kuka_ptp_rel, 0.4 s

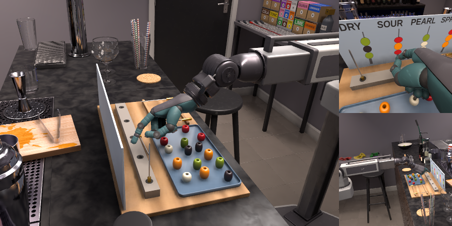R joints 12 90 113 3 -42 47, 798 -112 66, 42 41 -81, 67 -74 -2, 0, tips 33 78 94, 29 110 115, 5 29 74, -8 26 69, -19 29 64. Torso joints 699. Base. Camera 1121 390 471, -50 -73 -47, -84 55 4

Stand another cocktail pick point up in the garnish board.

PTP_REL {A1 4.79, A2 1.83, A3 6.4, A4 6.57, A5 -8.16, A6 -22.28}
